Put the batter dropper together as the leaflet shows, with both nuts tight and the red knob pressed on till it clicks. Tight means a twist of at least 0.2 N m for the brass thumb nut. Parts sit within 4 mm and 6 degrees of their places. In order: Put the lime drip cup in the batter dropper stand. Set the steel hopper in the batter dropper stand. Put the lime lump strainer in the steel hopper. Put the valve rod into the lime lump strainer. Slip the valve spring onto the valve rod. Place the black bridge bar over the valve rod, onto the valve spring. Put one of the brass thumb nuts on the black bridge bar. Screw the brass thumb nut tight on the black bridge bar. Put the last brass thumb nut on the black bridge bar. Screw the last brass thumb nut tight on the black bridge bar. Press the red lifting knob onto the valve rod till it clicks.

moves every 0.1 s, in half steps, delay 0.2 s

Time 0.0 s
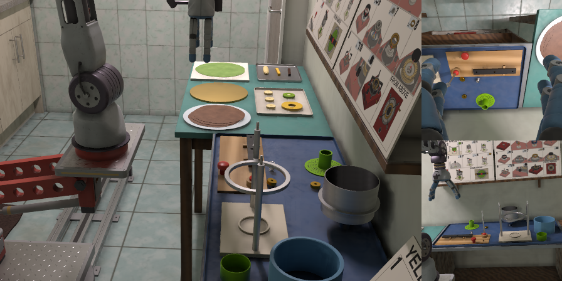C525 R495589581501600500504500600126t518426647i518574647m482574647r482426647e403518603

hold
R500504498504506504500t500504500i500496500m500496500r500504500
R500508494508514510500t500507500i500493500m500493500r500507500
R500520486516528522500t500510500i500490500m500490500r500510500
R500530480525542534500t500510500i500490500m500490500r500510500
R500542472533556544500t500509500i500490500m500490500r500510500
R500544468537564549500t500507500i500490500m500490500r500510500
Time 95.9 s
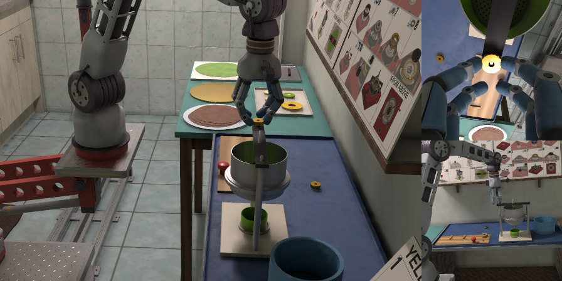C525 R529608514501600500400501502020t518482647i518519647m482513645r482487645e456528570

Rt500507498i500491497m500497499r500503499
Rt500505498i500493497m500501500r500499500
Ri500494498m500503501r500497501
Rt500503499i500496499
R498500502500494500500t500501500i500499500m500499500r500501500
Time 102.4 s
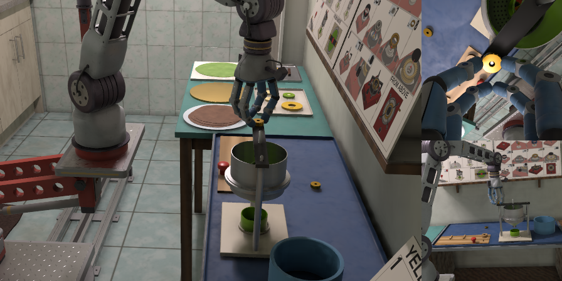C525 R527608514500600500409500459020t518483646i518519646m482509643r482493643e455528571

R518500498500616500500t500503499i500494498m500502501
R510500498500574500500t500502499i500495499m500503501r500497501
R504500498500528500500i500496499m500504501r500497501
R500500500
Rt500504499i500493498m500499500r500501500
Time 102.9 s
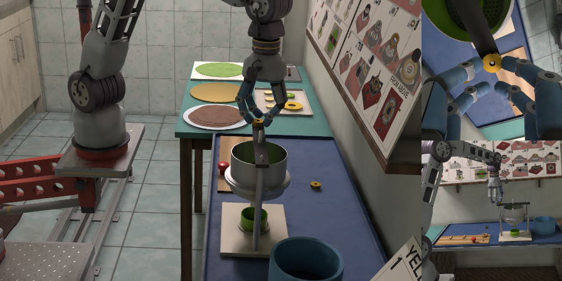C525 R531608514501600500410501544021t518482647i518519646m482512645r482489645e457529569

hold
R500500500500494500500t500501500i500498500m500499500r500501500
R498500502500480500500t500499500i500501500m500501500r500499500
R490500502500440500500i500501500m500502500r500498500
R484500502500402500500t500499500i500501500m500503500r500497500
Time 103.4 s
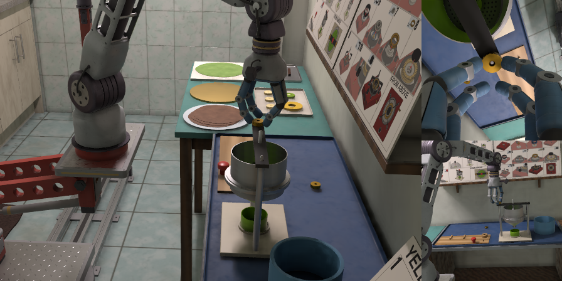C525 R531608514501600500408500539022t518482647i518520647m482512645r482489645e457529570

R482500500500382500500t500499500i500501500
R482500496500376500500t500497500i500504500m500504500r500496500
R482500492500376500500t500496499i500505499m500504500r500496500
R486500488502376500500t500497500i500503500m500505501r500494501
R490500486502376500500i500501500m500505501r500494501
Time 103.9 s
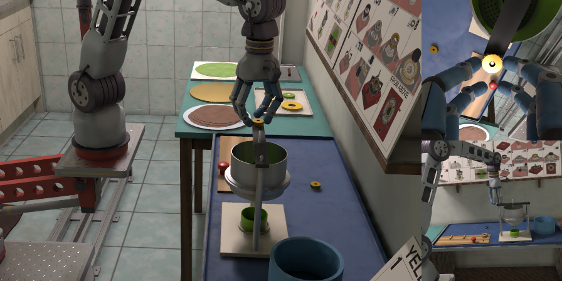C525 R526608513500600500418500443029t518478647i518524647m482517645r482485645e454527571

R492500482500376498500i500498500m500504501r500494501
R496500482500376498500m500503501r500496501
R500500480500376500500
R504500482500376500500
R508500484500378500500m500501500
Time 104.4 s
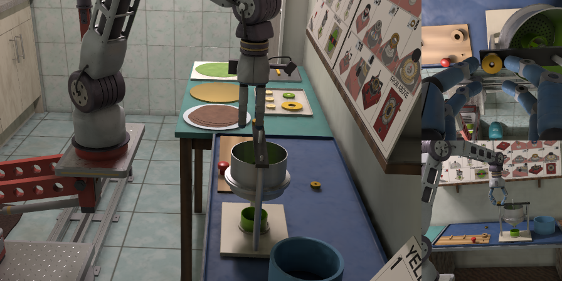C525 R525608508500600500527500404030t518477647i518523646m482522646r482478646e454528569

R512500486500378500500
R514500488500376500500
R516500490500376500500
R520502496500376500500
R520500500500376500500
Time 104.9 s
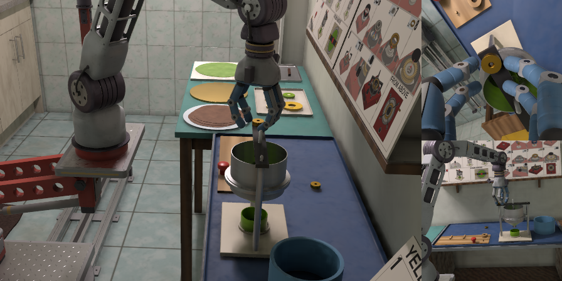C525 R528608505500600500596500471030t518477647i518523646m482523646r482478646e457530566

R518500504500376500500
R516502508502376500500
R516500512502376500500
R512498516500376498500
R508500518500376498500
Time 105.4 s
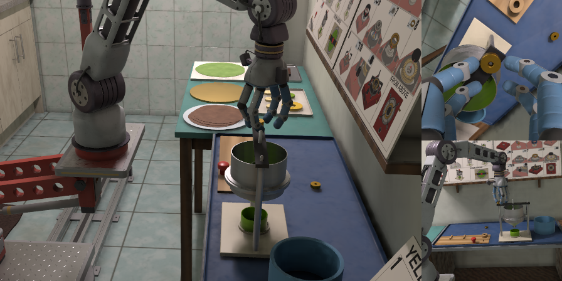C525 R533608506500600500568500574030t518477647i518523646m482523646r482478646e460532565

R504500518500378500500
R500500518500378500500
R496498518500376500500
R492500516500384500500
R494502510500426500500
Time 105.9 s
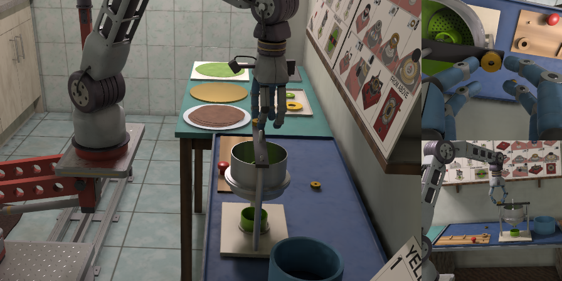C525 R533608512500600500454500589030t518477647i518523646m482523646r482478646e459530567

R496500504500472500500
hold
hold
R502500498500504500500t500503499i500499500m500499500r500501500
R502500498500508500500t500506499i500495500m500495500r500504500
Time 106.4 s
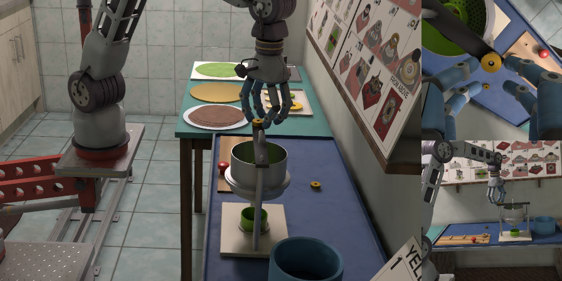C525 R533608513500600500435500576030t518477647i518523646m482523646r482478646e458530568

R500500498500510500500t500506500
R500500498500520500500i500495500m500495500r500504500
R504500492500558500500t500501499i500497499m500497499r500503499
R506500486500598500500t500507497i500490497m500491497r500509497
R504500482500618500500t500512495i500484494m500485494r500516494
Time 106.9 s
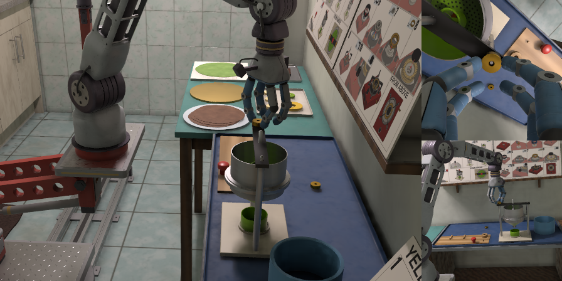C525 R533608511500600500462500593022t518481647i518519646m482517646r482483646e459530568

R500500482500622500500t500513495i500482493m500484494r500516494
R498500482500622500500t500515494i500481492m500488495r500512495
R494498484500624500500t500514495i500482493m500493498r500507498
R488498486500624500500t500513496i500484494m500495498r500505498
R486498488500624500500t500512496i500485495m500497499r500503499
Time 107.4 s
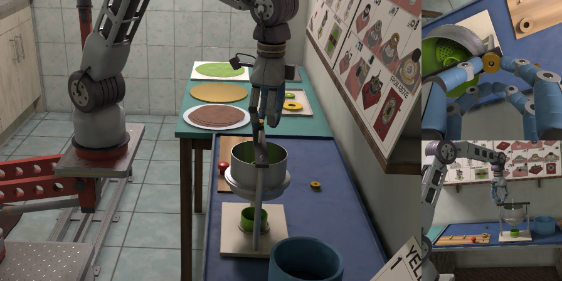C525 R532608506501600500566499575019t518482646i518517646m482506642r482494642e460532565

R484500492500624502500t500510497i500488496m500499500r500501500
R482500496500622502500t501508497i500491497m500502501r500498501
R482500500500622500500t501506498i500493498m500504501r500496501
R482500504500624500500t501505499i500495499m500505502r500495502
R484500508500624500500t500504499i500496499m500505502r500495502
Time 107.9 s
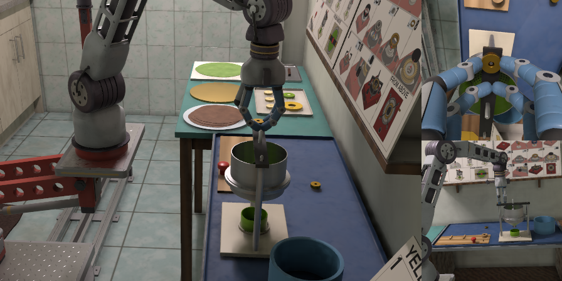C525 R528608505500600500599500485020t518482647i518518646m482508643r482492643e457530565

R486500512500624500500i500497499m500504502r500496502
R488500516500624500500m500503501r500497501
R492500518500624502500t500503498i500498499m500503500r500497500
R496500518500622502500
R500500518500622500500t500503499i500496499m500501500r500499500
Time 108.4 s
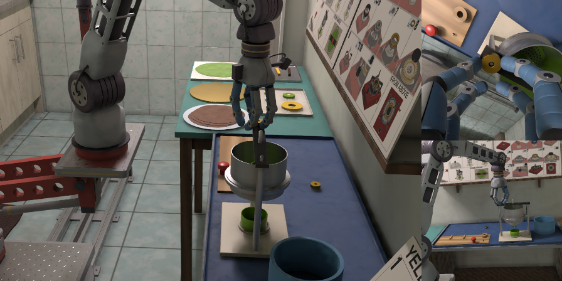C525 R525608508500600500530500405021t518482647i518519647m482514646r482486646e454528568

R504500518500624500500t500507498i500491497m500495498r500505498
R508500518500624500500t500511496i500485495m500489496r500511496
R512500516500624500500t501515494i500480492m500485494r500515494
R514498512500624500500t501513495i500481493m500490496r500510496
R516498508500624502500t500511496i500483494m500496499r500504499
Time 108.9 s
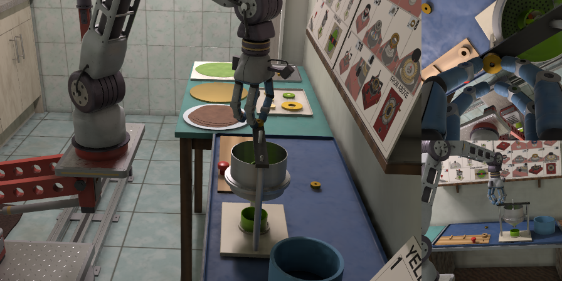C525 R527608513501600500420501440019t518484646i518519646m482506642r482494642e454527570

R518500506500622502500t500509497i500486495m500499500r500501500
R518500502498622500500t500507498i500489497m500501501r500499501
R518500498498616500500t500506498i500491497m500503501r500497501
R512500498500574500500t500505499i500493498m500505502r500495502
R504500498500528500500t500504499i500495499m500505502r500495502
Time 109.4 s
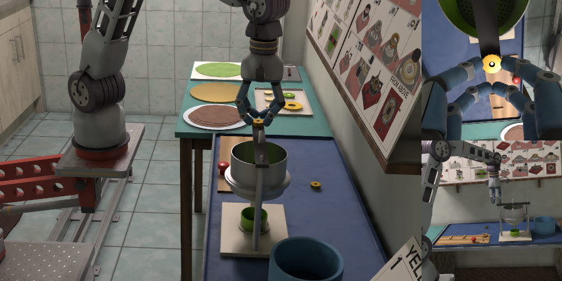C525 R531608514500600500405501533020t518483647i518519647m482508643r482492643e457529570

Rt500502499i500495499m500505502r500495502
Ri500496499m500504501r500496501
Rt500502499i500497499
R500500502502494500500t500501500i500499500m500499500r500501500
R498500502502480500500t500500501i500501500
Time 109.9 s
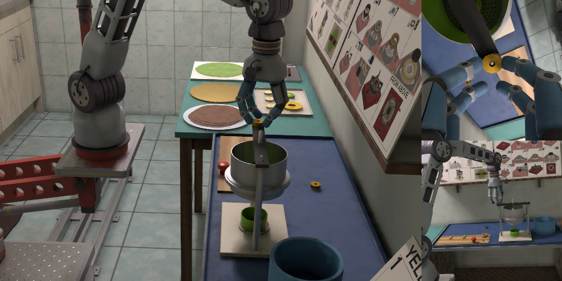C525 R531608513500600500410501544021t518482647i518520647m482514646r482486646e457529569

R490500504500442500500t500499500
R484500502500402500500i500501500m500500499r500500499
R482500500500380500500t500499500i500501500m500501500r500499500
R482500494500376500500t500497500i500503500m500504500r500496500
R482500492500376498500t500495500i500505500m500508501r500492501
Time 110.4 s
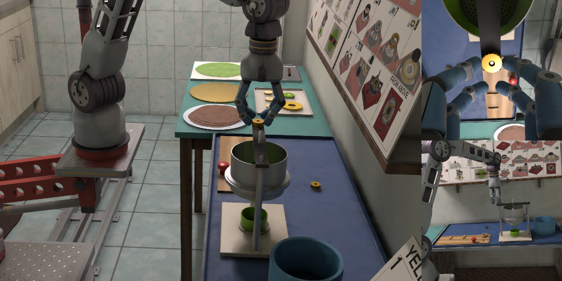C525 R528608514500600500404500472025t518480647i518522647m482513645r482487645e455528570

R486500488500376498500t500496499i500503499m500508501r500492501
R488500486500376500500t500499499i500501499m500506501r500494501
R492500482500376500500i500498500m500504501r500496501
R496500482500378500500
R500500482500378500500i500499500
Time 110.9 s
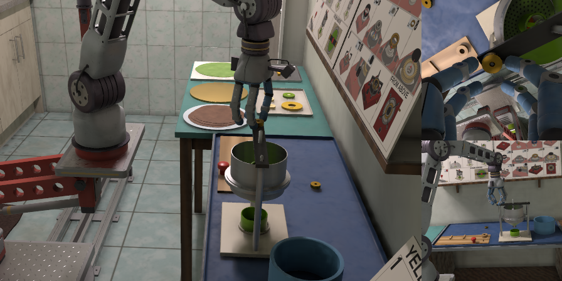C525 R525608510501600500483500401031t518477646i518524647m482522646r482478646e453527570

R504500482500376500500
R508500482502376500500
R512500484502376500500
R516500488500376500500
R518500492500376498500
